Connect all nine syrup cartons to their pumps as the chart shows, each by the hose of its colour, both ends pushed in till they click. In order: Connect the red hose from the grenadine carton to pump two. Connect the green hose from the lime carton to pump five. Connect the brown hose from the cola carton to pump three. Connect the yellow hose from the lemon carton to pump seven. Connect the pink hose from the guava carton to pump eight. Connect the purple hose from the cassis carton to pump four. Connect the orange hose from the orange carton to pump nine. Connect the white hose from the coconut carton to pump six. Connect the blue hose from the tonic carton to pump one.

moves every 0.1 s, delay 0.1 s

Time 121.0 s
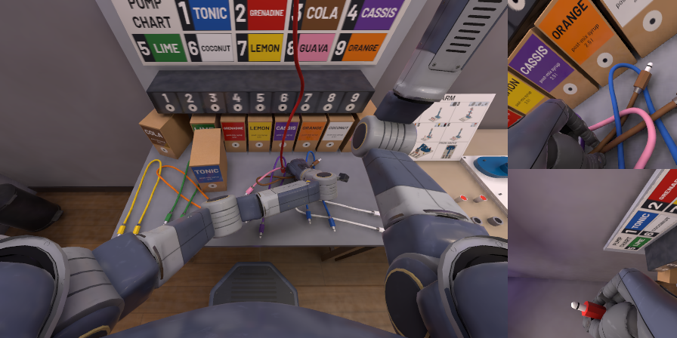C555 R514485340413461471456536582000t514543623i517551624m506545563r490544555l478542550e567572315 L543659348487597519518521404000t515467626i517448626m506455563r490457556l478458551e478613287 E500555

R494481497t504520491i504480490e501484501
R494481497e499484501
R494481497i504480490
R494481497
R494481497
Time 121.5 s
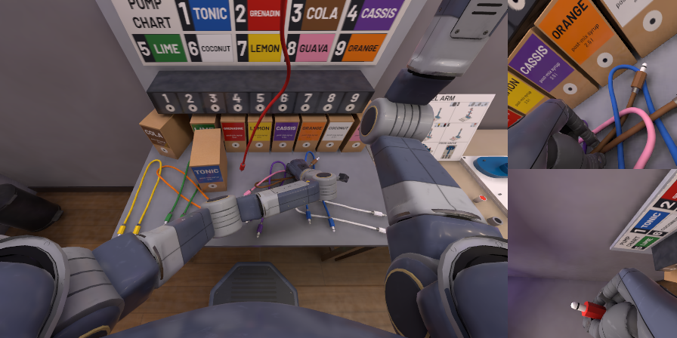C555 R512475340413461471456537582000t514542623i517551624m506545562r490544555l478542550e568563316 L543660348487597519518521404000t515467626i517448626m506455563r490457556l478458551e478613287 E500555

R494481496
R494482497
R495486497
R496490498
R497494498
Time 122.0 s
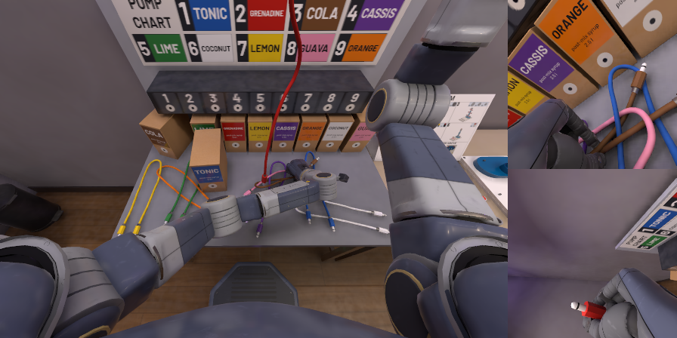C555 R510466339413461471456536582000t514542623i517551624m506545562r490544555l478542550e566553315 L543660348487597519518521404000t515467626i517448626m506455563r490457556l478458551e478613287 E500555

hold
hold
hold
hold
hold
